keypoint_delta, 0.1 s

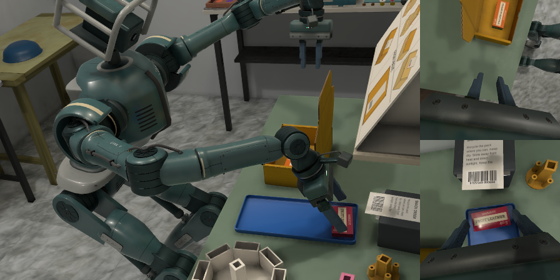R 191 748 821, 47 88 -10, -21 0 -98, 94. L 208 591 1270, -7 98 -18, -93 0 36, 30. Base. Camera 1529, -7 53 84, 99 14 0

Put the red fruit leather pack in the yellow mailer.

R500512501 L500500500
